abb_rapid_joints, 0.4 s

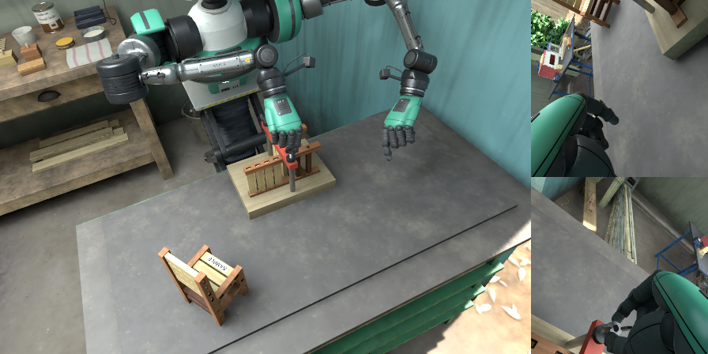R joints 113 24 -95 102 67 -85 84, 518 6 217, 1 -2 -100, 100 -7 1, 5, tips 15 33 124, 16 59 126, 7 45 62, -10 43 56, -22 42 51. L joints -53 120 47 88 134 -40 -78, 590 295 141, 36 10 -93, -27 96 0, 55, tips 15 0 125, 15 -94 126, 6 -44 74, -10 -41 66, -21 -39 59. Torso joints 249. Base. Camera 1121 -271 843, -64 21 -74, 40 91 -9
T_ROB_R: MoveAbsJ [112.8,23.8,-94.7,102.4,67.0,-85.0,83.6], vmax, fine, tool0;
T_ROB_R: g_MoveTo 4.6;
T_ROB_R: Set_thumb [15.4,32.5,123.9];
T_ROB_R: Set_index [15.6,59.1,125.6];
T_ROB_R: Set_middle [6.7,45.2,62.4];
T_ROB_R: Set_ring [-10.5,43.1,55.6];
T_ROB_R: Set_little [-22.0,41.6,50.8];
T_ROB_L: MoveAbsJ [-52.5,119.9,47.1,88.1,134.5,-40.2,-77.7], vmax, fine, tool0;
T_ROB_L: g_MoveTo 54.5;
T_ROB_L: Set_thumb [14.8,0.5,124.6];
T_ROB_L: Set_index [15.1,-94.3,125.6];
T_ROB_L: Set_middle [6.4,-43.8,74.0];
T_ROB_L: Set_ring [-9.8,-40.7,66.1];
T_ROB_L: Set_little [-21.0,-39.4,59.3];
Set_torso [248.7];
Set_base [0.0,0.0,0.0];

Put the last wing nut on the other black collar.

T_ROB_R: MoveAbsJ [112.0,23.9,-95.2,102.7,66.1,-84.6,84.2], vmax, fine, tool0;
T_ROB_R: g_MoveTo 0.0;
T_ROB_R: Set_thumb [16.8,44.6,120.5];
T_ROB_R: Set_index [17.6,47.0,121.6];
T_ROB_R: Set_middle [6.7,45.2,62.2];
T_ROB_R: Set_ring [-10.7,43.4,55.4];
T_ROB_R: Set_little [-21.5,41.6,50.9];
T_ROB_L: g_MoveTo 54.8;
T_ROB_L: Set_index [14.8,-93.8,125.6];
T_ROB_L: Set_middle [6.4,-43.8,74.1];
T_ROB_L: Set_ring [-9.8,-40.7,65.4];
T_ROB_L: Set_little [-20.7,-39.4,59.4];
Set_base [0.0,-0.1,0.0];
